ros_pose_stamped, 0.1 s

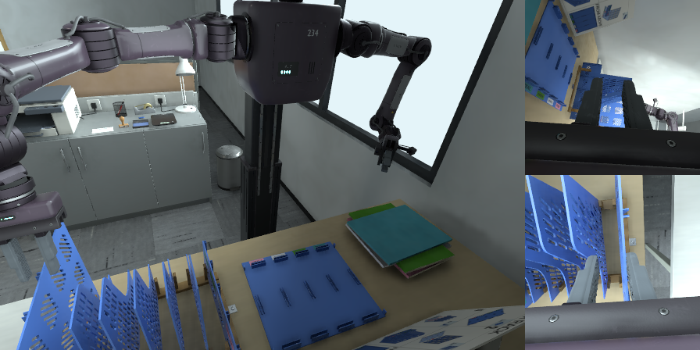R 468 -641 346, 22 2 -97, 0 -100 -2, 29. L 283 308 268, 69 -71 -15, 10 -10 99, 20. Base. Camera 879 -429 728, -78 34 -53, 38 92 4
right_pose: {position: {x: 0.4676, y: -0.6409, z: 0.3456}, orientation: {x: -0.994, y: 0.001, z: -0.112, w: 0.010}}
right_gripper: {position: 0.0285}
left_pose: {position: {x: 0.2829, y: 0.3083, z: 0.2676}, orientation: {x: 0.701, y: 0.286, z: 0.248, w: 0.605}}
left_gripper: {position: 0.0205}
base: {forward: 0.0000, left: 0.0000, turn_left: 0.000}

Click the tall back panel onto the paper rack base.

right_pose: {position: {x: 0.4708, y: -0.6498, z: 0.3363}, orientation: {x: -0.996, y: 0.001, z: -0.090, w: 0.003}}
left_pose: {position: {x: 0.2821, y: 0.3089, z: 0.2676}, orientation: {x: 0.700, y: 0.286, z: 0.248, w: 0.605}}
base: {forward: -0.0001, left: 0.0000, turn_left: 0.000}
